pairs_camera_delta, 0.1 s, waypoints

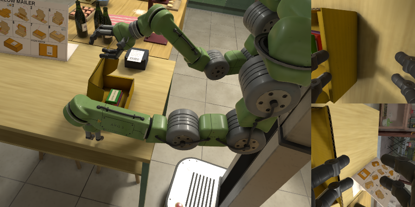R -209 -211 825, -88 26 40, -46 -68 -57, 43, tips 19 -26 145, 18 33 146, -18 33 146, -18 -23 144. L -225 82 891, -2 25 97, -16 96 -25, 93, tips 18 53 147, 18 -56 146, -18 -56 146, -18 53 147. Base. Camera 1538, 9 -71 -70

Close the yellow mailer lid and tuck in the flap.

R: position x=-2 y=+24 z=+25 rotation rx=-0.2 ry=+3.5 rz=-3.6 grip=+12 thumb thumb_x=-1 thumb_y=-12 thumb_z=+2 index index_x=+0 index_y=+0 index_z=+0 middle middle_x=+0 middle_y=+0 middle_z=+0 ring ring_x=+0 ring_y=-20 ring_z=+3 | L: position x=+1 y=+5 z=+6 rotation rx=-1.8 ry=+0.7 rz=+0.4 grip=-15 thumb thumb_x=+0 thumb_y=+0 thumb_z=+0 index index_x=+0 index_y=+10 index_z=+1 middle middle_x=+0 middle_y=+8 middle_z=+1 ring ring_x=+0 ring_y=+0 ring_z=+0 | base forward=+0 left=+0 turn_left=+0.0
